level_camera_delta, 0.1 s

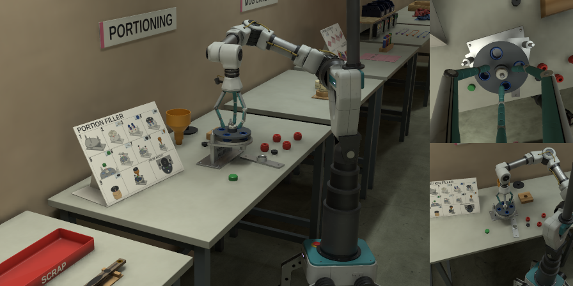R 73 739 2282, 2 100 1, 95 -2 30, 58, tips 0 -38 200, 29 17 199, -30 17 199. Base. Camera 900, 0 34 94, 100 0 0

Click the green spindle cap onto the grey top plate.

R501466470500500500497t500503500i500500500m501499500 B500500500
